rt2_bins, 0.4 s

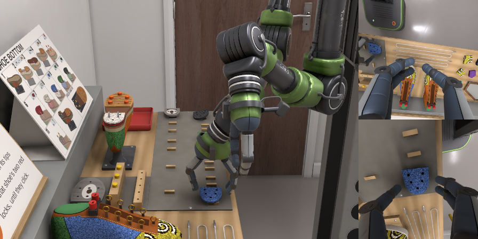R 343 252 41, 0 0 -100, -100 9 0, 69, tips 0 -44 145, 12 42 147, -12 43 147. L 301 488 241, 0 0 -100, -4 100 0, 15, tips 0 17 146, 12 -16 146, -12 -16 146. Base. Camera 424 1307 710, 0 -91 -41, -100 0 -1

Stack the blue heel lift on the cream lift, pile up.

0 131 127 112 128 128 134 114 128 128 128 128 128 128 128 128 128 128 128 128 128 128 128 223 128 128 128 128 128 128 128 128 128 128 128 128
